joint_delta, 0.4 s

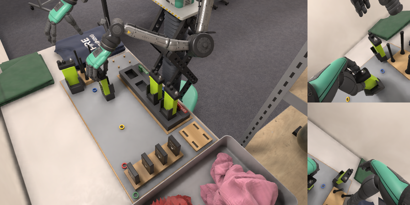R joints 87 17 -86 83 -129 77 -112, 572 21 286, 0 0 -100, 100 0 0, 96, tips 15 -12 123, 21 106 124, 4 106 125, -13 107 122, -28 104 102. L joints 26 30 -28 105 22 -78 28, 524 168 169, 0 0 -100, -100 9 0, 27, tips 16 -24 124, 21 -66 126, 4 -66 125, -13 -65 122, -28 -63 109. Torso joints 368. Base. Camera 698 825 786, -35 -51 -79, -82 57 0

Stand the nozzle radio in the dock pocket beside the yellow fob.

L502501501502504497498485t502471490i499517495m500508497r501505498l500501500 B500500500
